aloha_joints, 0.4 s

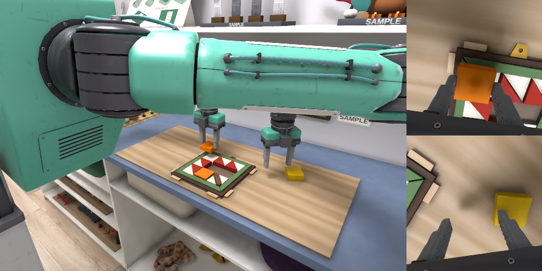R joints 84 55 -105 101 82 -71 3, 565 -319 64, 0 1 -100, 71 -70 -1, 65. L joints 68 10 -84 89 -112 91 77, 541 -62 74, 0 0 -100, -2 -100 0, 50. Torso joints 667. Base. Camera -138 -569 484, 72 57 -41, 61 -79 -2
[1.194, 0.167, -1.469, 1.549, -1.947, 1.596, 1.339, 0.45, 1.464, 0.959, -1.827, 1.771, 1.438, -1.244, 0.046, 0.59, 0.667, 0.000, 0.000, 0.000]

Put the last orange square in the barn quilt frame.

[1.174, -0.013, -1.499, 1.489, -1.977, 1.609, 1.460, 0.37, 1.452, 0.961, -1.808, 1.617, 1.484, -1.242, 0.121, 0.59, 0.666, 0.000, 0.000, 0.000]
